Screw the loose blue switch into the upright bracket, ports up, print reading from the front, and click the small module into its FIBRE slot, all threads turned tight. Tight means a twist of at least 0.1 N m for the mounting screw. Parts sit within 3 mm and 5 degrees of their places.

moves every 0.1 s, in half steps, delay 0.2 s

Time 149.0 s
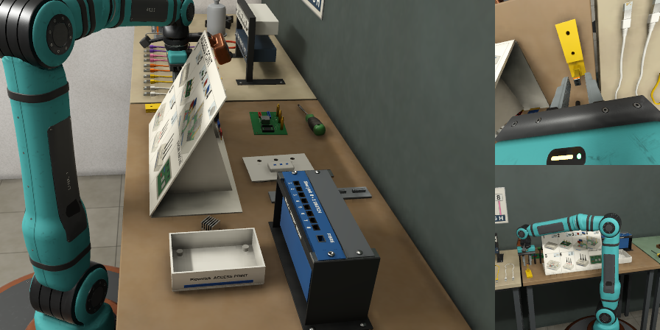C531 R461652603500600500480500598029

hold
hold
hold
hold
hold
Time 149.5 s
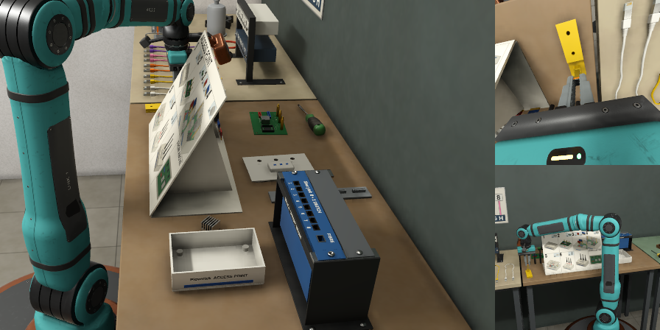C531 R461652603500600500480500598010

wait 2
R498480500
R498458500
R498422500
R500392498
R510366495500506500500
R523356492500516500500
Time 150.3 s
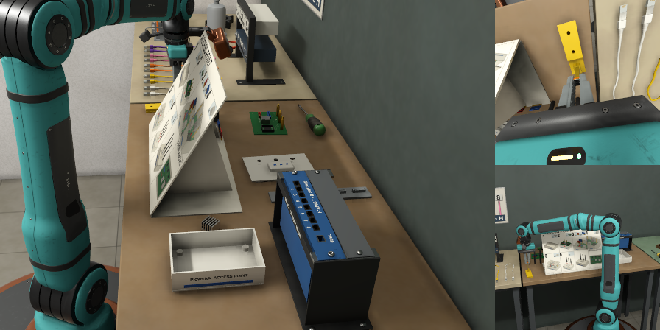C531 R461644603500600500480500598010

R555364482500534500500
R586382471500554500500
R617412460498572500500
R634438448498582500500
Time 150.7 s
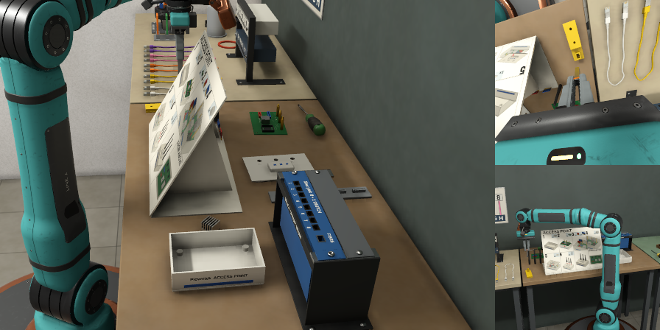C531 R464623601500600501488500599010

R636460430498582500500
R628472411500578498500
R607482387500566498500
R585488367498554498500
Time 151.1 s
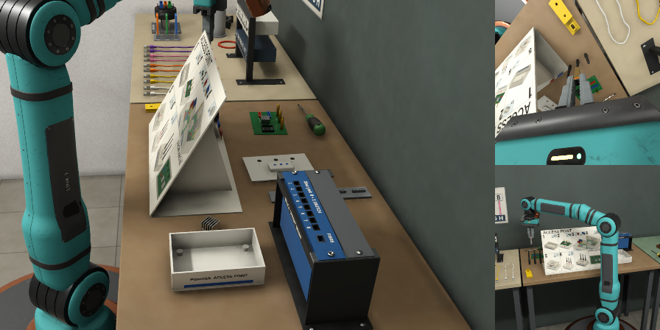C531 R486611594499600500532500595010

R561494351498538498500
R545498345498530498500
R536502342498524498500
R534502340498522498500
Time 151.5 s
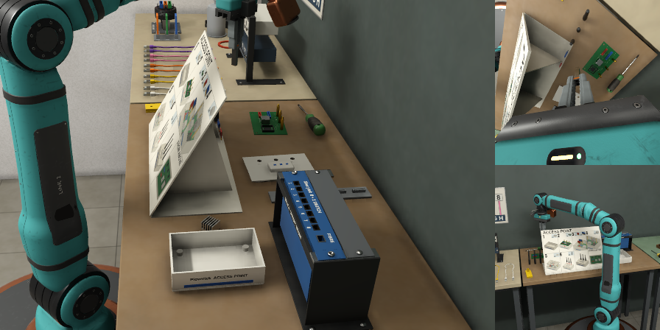C531 R502608573499600501562500578010

R534502340498520498500
R532502340498522498500
R532504340498522498500
R532502338498522498500
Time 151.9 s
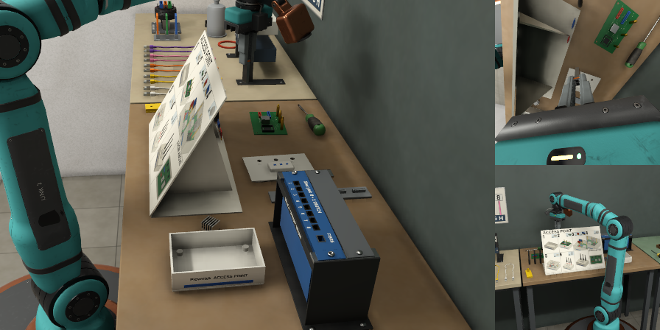C531 R509608543500600501573500568010

R532502338498520500500
R532502338498520500500
R532502340498520500500
R532504340498522498500
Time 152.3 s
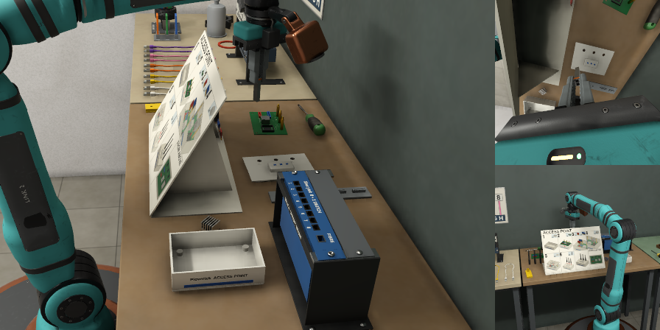C531 R514609519500600501580500560010

R532502340498522498500
R532502338498522498500
R534502338496522500500
R534502338496522500500
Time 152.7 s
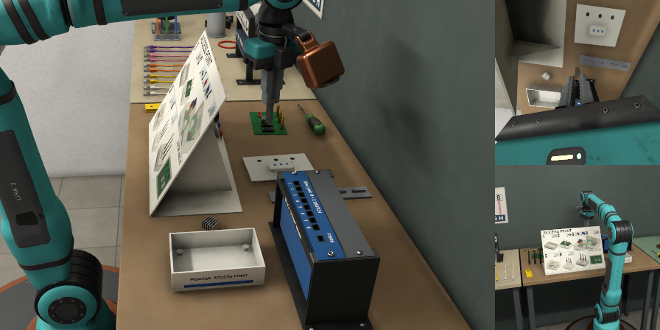C531 R520609492500600502587499549010

R534504340496520500500
R532504340498520500500
R532502340498520500500
R532502340498522500500
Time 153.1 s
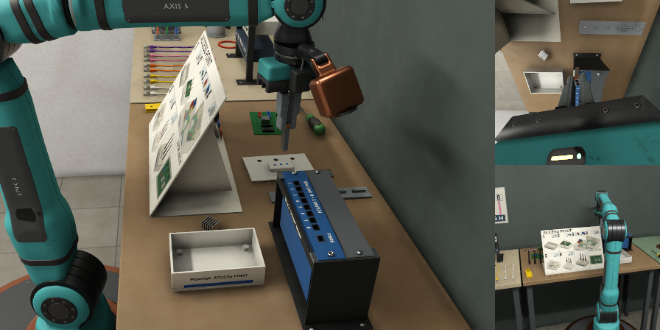C531 R526609465500600501593500538010

R534502340498522498500
R532504342498522498500
R528502357498518500500
R524506379498516500500
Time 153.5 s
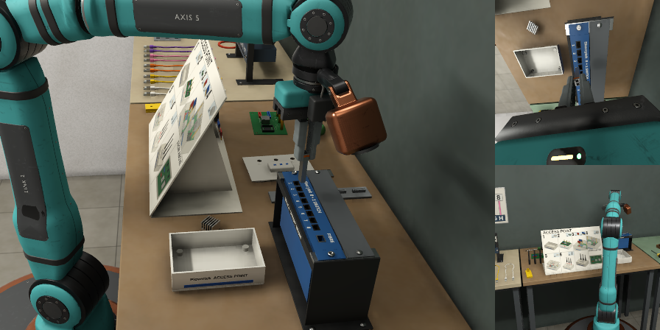C531 R532610438500600501597500526010

R516514416498510500500
R509522449498506500500
R502520476
hold
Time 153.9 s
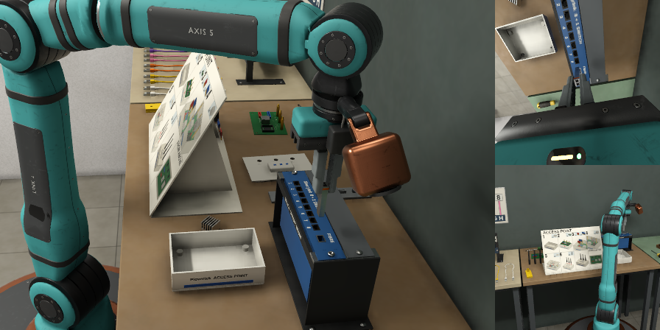C531 R537611416500600501599500517010

hold
hold
hold
hold
R500498502
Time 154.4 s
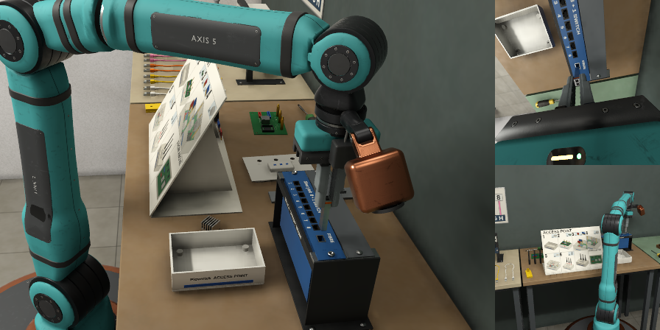C531 R538614413500600500599500516010

hold
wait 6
R498500500
R496506500
R496510502
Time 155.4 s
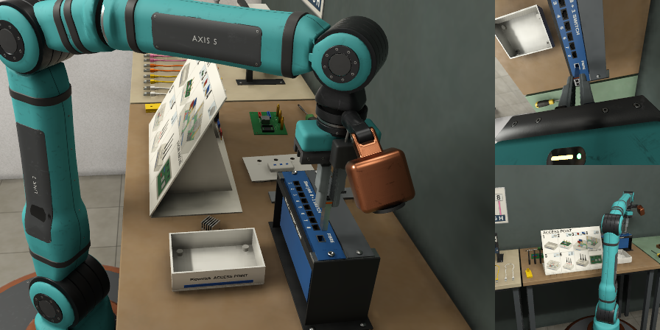C531 R538614413500600500599500516010

R496512502
R498512502
R498512500
R498512500
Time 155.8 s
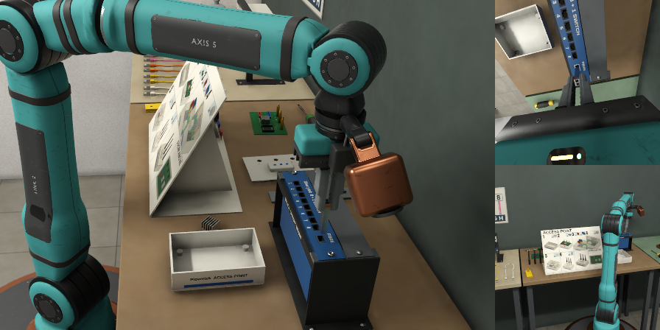C531 R538616413500600500599500516010

R498512500
R498512500
R498510500
R498510500
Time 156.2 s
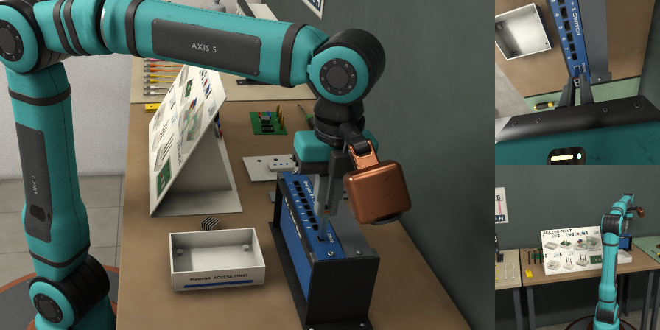C531 R538618413500600500599500516010

hold
hold
hold
R498498502
